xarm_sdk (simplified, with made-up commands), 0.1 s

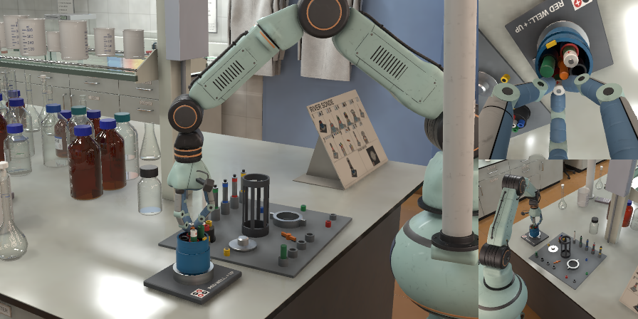R 478 287 935, -2 -2 -100, 83 56 -3, 9, tips 0 -12 146, 11 7 146, -10 6 146. Base. Camera -303 1311 1446, 52 -81 -27, -84 -54 1
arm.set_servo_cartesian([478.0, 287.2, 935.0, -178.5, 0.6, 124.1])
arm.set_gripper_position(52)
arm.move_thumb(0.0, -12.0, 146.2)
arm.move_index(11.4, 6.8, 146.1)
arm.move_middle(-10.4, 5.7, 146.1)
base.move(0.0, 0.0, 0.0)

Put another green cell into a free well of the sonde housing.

arm.set_servo_cartesian([478.0, 287.2, 934.8, -178.5, 0.6, 124.1])
arm.set_gripper_position(0)
arm.move_thumb(0.0, -11.0, 145.7)
arm.move_index(10.5, 6.3, 145.6)
arm.move_middle(-9.4, 5.2, 145.6)
base.move(0.0, -0.2, 0.0)
